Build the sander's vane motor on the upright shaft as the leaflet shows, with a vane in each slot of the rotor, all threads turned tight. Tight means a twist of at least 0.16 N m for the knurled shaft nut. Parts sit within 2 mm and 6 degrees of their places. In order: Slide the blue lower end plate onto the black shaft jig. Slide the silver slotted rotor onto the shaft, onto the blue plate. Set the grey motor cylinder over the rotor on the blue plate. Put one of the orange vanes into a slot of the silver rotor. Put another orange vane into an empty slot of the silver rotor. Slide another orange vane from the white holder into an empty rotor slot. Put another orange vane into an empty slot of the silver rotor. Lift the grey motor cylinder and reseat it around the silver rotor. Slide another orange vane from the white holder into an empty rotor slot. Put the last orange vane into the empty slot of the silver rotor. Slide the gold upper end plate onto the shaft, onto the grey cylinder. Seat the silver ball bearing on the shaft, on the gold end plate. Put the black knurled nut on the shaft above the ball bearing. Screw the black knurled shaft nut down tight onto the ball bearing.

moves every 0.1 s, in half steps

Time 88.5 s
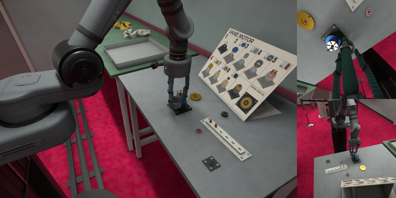C537 R523614398500600500543500410057e494493378

hold
hold
hold
R502500500
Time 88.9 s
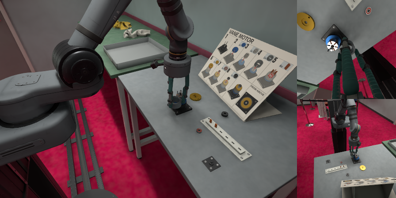C537 R523614398500600500542500409057e494493378

R502500502
R502498504
R502498504
R502498502
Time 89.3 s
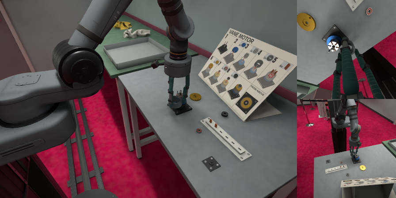C537 R524614399500600500542500409057e494493378

R502498502
hold
R500498502
hold
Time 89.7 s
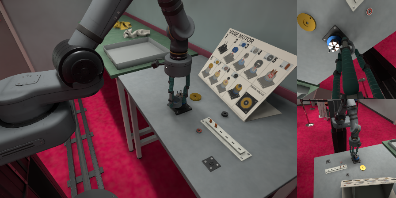C537 R524614399500600500542500409057e495493379

hold
hold
R493490493
R489480483
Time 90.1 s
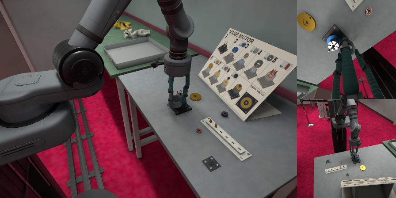C537 R523613398500600500542500409057e494492378

R491460485
R496444494
R500440500498496500500
R502446506498490500500
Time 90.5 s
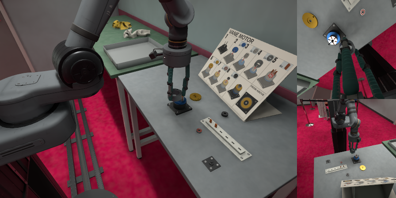C537 R523603397500600500543500410057e488487374

R509464515500470500500
R516484523500448500500
R522496528500430500500
R523498532500422500500
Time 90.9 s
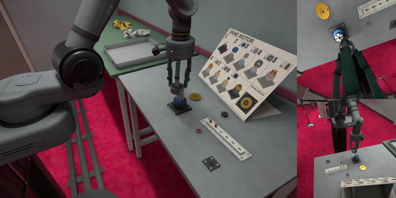C537 R526598402500600500577500437057e488487375

R523498532500422500500
R522502530502424500500
R518512525502436500500
R511522517502452498500
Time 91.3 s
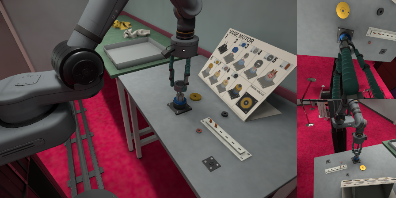C537 R530600408500600500599500483057e492492378

R505526508500472498500
R500524502
R500514500
hold
